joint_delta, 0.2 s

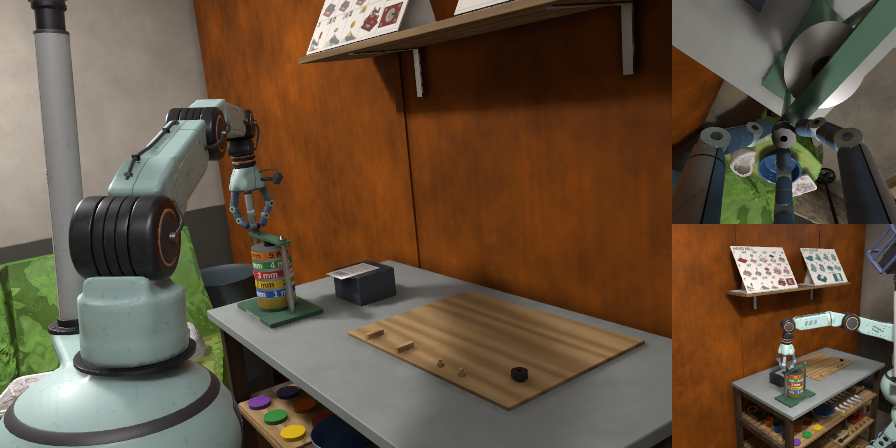R joints -55 62 31 -5 80 -129, 402 585 215, 3 5 -100, -100 -9 -4, 31, tips 0 -24 146, 20 11 146, -21 12 145. Torso joints 299. Base. Camera -178 -878 498, 48 86 -19, 85 -50 -12

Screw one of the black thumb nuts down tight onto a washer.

R500500504500496407495t500504499i496498499m504498499
